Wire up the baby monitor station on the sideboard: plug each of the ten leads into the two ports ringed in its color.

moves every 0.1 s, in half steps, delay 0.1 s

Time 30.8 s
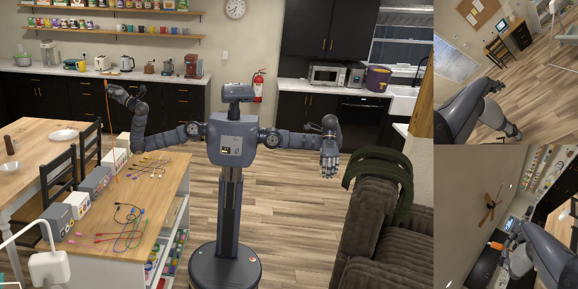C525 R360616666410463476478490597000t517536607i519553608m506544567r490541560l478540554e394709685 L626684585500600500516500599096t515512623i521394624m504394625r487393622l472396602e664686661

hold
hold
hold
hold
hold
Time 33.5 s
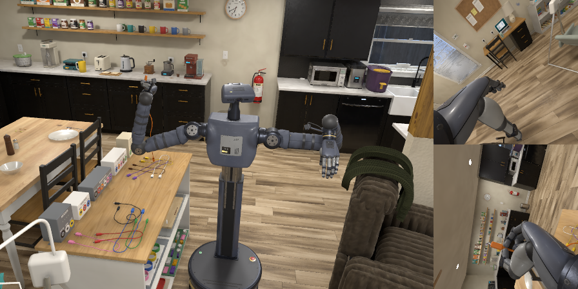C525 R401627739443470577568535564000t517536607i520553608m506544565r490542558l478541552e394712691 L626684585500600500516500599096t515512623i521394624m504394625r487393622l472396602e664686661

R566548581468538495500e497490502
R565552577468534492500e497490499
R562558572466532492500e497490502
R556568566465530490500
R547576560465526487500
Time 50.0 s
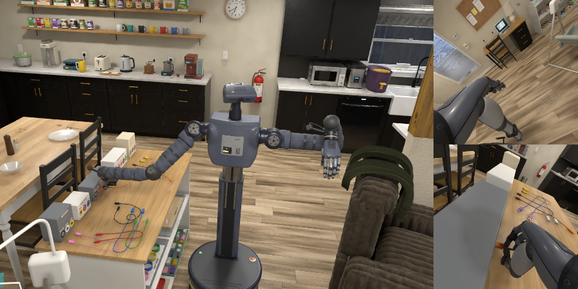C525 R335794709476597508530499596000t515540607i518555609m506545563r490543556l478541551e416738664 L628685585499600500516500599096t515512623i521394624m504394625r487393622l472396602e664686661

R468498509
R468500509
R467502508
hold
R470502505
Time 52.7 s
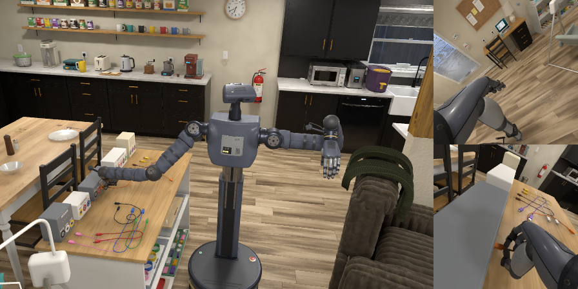C525 R335794709476597508529499596000t515538606i519554608m506545563r490543556l478541551e417739663 L628685585499600500516500599096t515512623i521394624m504394625r487393622l472396602e664686661

R467502498
R463500498
R464498500
R464496504
R466498510
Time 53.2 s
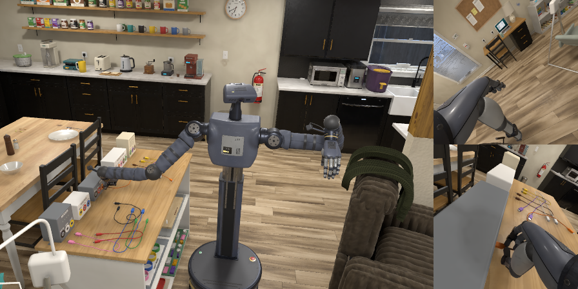C525 R335794709476597508530499596000t516541605i518557610m506545563r490543556l478541551e416738663 L628685585499600500516500599096t515512623i521394624m504394625r487393622l472396602e664686661

R467500512
R466502510t501503499
R467504508
R466504506
R468504507
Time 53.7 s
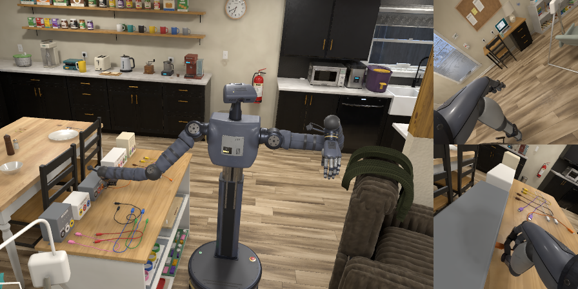C525 R335794709476597508530500596000t517545603i518556610m506545563r490543556l478541551e416738663 L628685585499600500516500599096t515512623i521394624m504394625r487393622l472396602e664686661

R483506507
R499506506
R505506504
R507506503
R506502501
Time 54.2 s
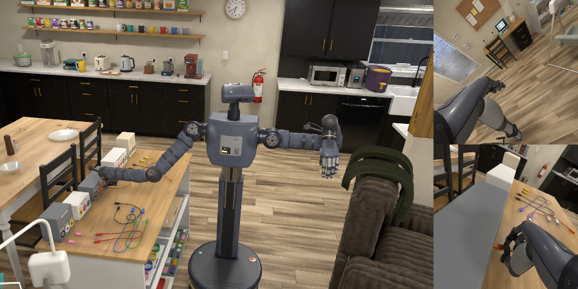C525 R336794710475596508529499596000t518543603i519553609m506545563r490543556l478541551e419740661 L626684585500600500516500599096t515512623i521394624m504394625r487393622l472396602e664686661

R504502499
Rt501504499i502490494
Rt500501500i501493496l500501499
hold
R501504497t501503499i502493496
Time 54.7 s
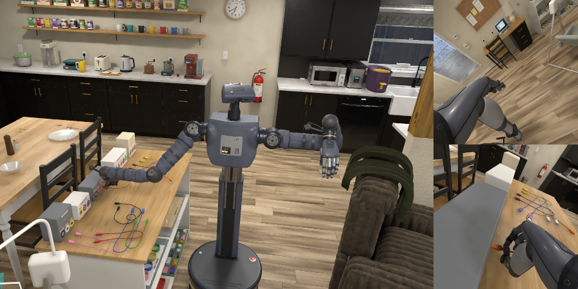C525 R336794710475596508529499596000t517542605i519552609m506545563r490543556l478542551e419740661 L626684585500600500516500599096t515512623i521394624m504394625r487393622l472396602e664686661

Rt501504498i502492495l501500500
R501504497t501505498i501491494
Rt500506497
R495502496t500503499i499494496l500499501
R489500495t501504498i501493495m500500501r500500501
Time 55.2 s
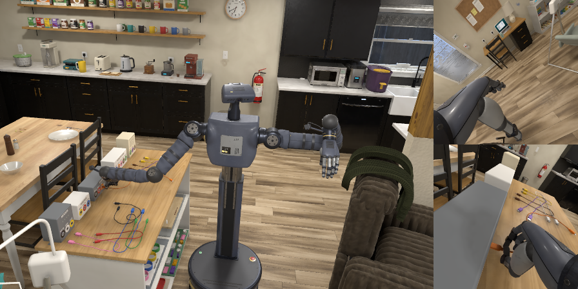C525 R337794710475596508529499596000t517541605i519551608m506545563r490543556l478542551e420740661 L626684585500600500516500599096t515512623i521394624m504394625r487393622l472396602e664686661

R487498499l501499501
R488498503t501505498i501492495
R486502504t501504498m500500501
R482504505t501501500i501495497m500500502r500499501l500500501
R475508502t500502500r500499502l500500502
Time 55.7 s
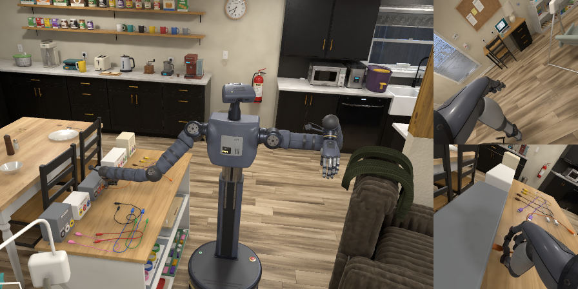C525 R336794710476597508529499596000t518542604i521551608m506545564r490543557l479541552e418739662 L627685585500600500516500599096t515512623i521394624m504394625r487393622l472396602e664686661

R473512499t500503499i499494496
R468512495
R465510494i500492496
R464506493t502503499r500500499
R461502495i502489496l501500499
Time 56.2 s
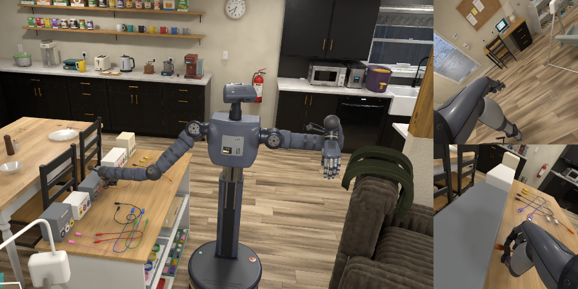C525 R335794709476597508530499596000t517543604i519555608m507545566r490542559l478541554e417739664 L628685585499600500516500599096t515512623i521394624m504394625r487393622l472396602e664686661

R460500498t501503499i502488495m500500499
R461500502t501503499r500501499l500500499
R462502508t501504498i503486492m500500498r500501498l500501499
R462502511i501485492l500501499
R461506509
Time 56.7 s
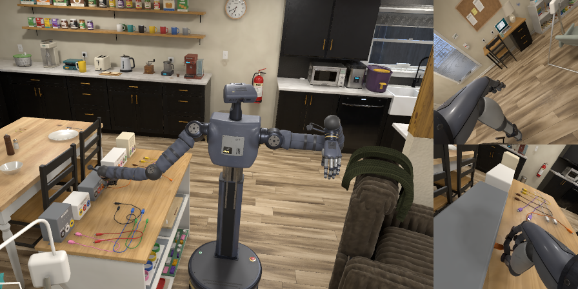C525 R335793709476597508530500595000t518545604i519556609m507545564r490543557l478541552e416738664 L628685585499600500516500599096t515512623i521394624m504394625r487393622l472396602e664686661

R463508505m500500499l500500499
hold
Rr500501499
R487512502499500498500t501499500i502490495m500501498r500501498l500501498
Rt500497502i501493498m500501499r500501499l500500499
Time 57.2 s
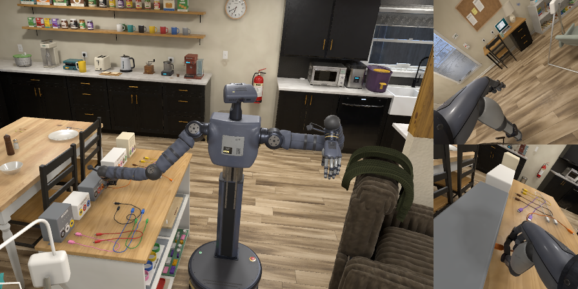C525 R335793709476597508530499595000t518544604i519555609m507545563r490543556l478542551e416738664 L628685585499600500516500599096t515512623i521394624m504394625r487393622l472396602e664686661

R486512500m500500502r500499502l501499501
Rm500499504r500499503l501499503
Rt501499501m500499504r500498504l501499504
R486508497t501501500i501493497m500499504
R488508496500498500500t501504498i502490494m500500502 L491496501
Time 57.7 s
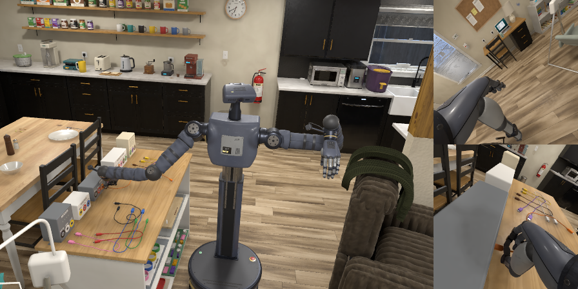C525 R335794710476597508530500595000t517542605i519554609m507544566r490542559l478541553e417739663 L627685585500600500516500599096t515512623i521394624m504394625r487393622l472396602e664686661

R491508497501496502500t502506497i503488493m500500499r500501499l500500499
R492506496m500500497r500501498l500501498
R492506496i502488493m500500497r500501497
R494506494500498500500m500501498l500501498
Rm500501498r499501498
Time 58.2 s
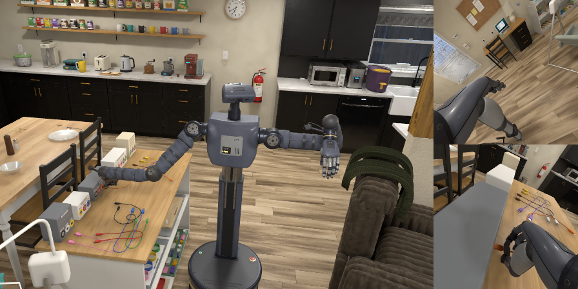C525 R335794710476597508529499596000t517543604i519553608m507544564r490542557l478542552e418739662 L627685585500600500516500599096t515512623i521394624m504394625r487393622l472396602e664686661

R493506497 L494500499
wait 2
R491506497t501502499i501494496m500499503r500499502l500499501
R486506497t500494501i499503498m500498507r501497504l501499503
Rt500489503i499509499m500499507r500498508l501498507
Rt500488504i499510500r500499505l501498506
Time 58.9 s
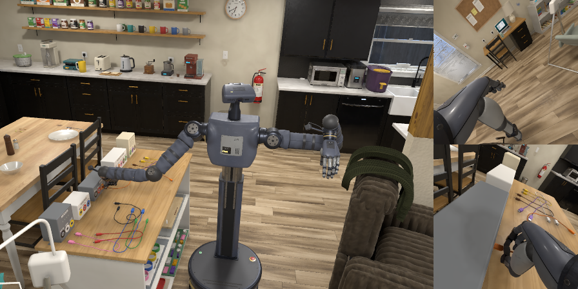C525 R335794709476597508529499596000t517542604i519554608m507544566r490542558l478541552e418739663 L627685585500600500516500599096t515512623i521394624m504394625r487393622l472396602e664686661

R493498500t501487505i499509501r500500503
R500492500t503490503i500504500m500500502r500500502l500499502
R509478496i500501500m499500504r500500502l500500502
R521468496t501500499i500499500r500500502
R538460496t500503499r500500502
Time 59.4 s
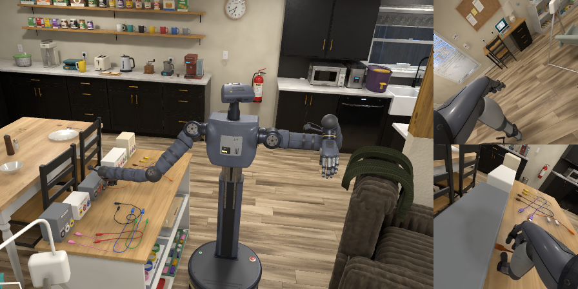C525 R335793709475597508528499596011t518528607i518564608m507544572r490540564l478539559e419739661 L626684585500600500516500599096t515512623i521394624m504394625r487393622l472396602e664686661

R554458498501498502500m500500501
R570466504501498504500
R578476513502498506500
R581488521502498506500
R578494523502496506500
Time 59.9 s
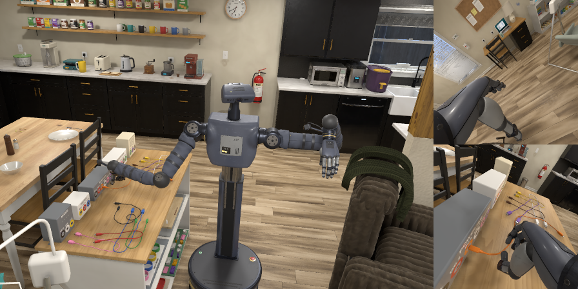C525 R350783710472596508527500596008t518530606i518564608m506543574r490540566l478539560e432743651 L626685585500600500516500599096t515512623i521394624m504394625r487393622l472396602e664686661

R568500522502496506500
R559502521503498505500
R547502517503498505500
R539502515
R527500508501500502500
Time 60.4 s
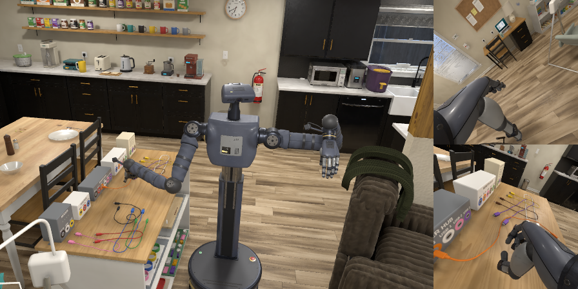C525 R367783715467594509524500597008t518530606i518564608m506543574r490540566l478539560e448749647 L626685585500600500516500599096t515512623i521394624m504394625r487393622l472396602e664686661

R518500505501500502500
hold
hold
hold
hold
hold
